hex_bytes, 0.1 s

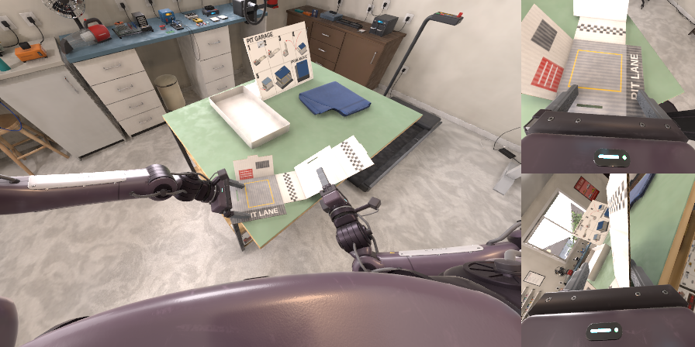R 218 505 348, -10 12 99, 64 77 -2, 71. L -61 582 303, 71 69 16, 21 0 -98, 110. Base. Camera 1450, 0 81 59, 100 0 0

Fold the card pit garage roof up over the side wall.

8017D47EE82480278A6DE800800800800800800000800800800
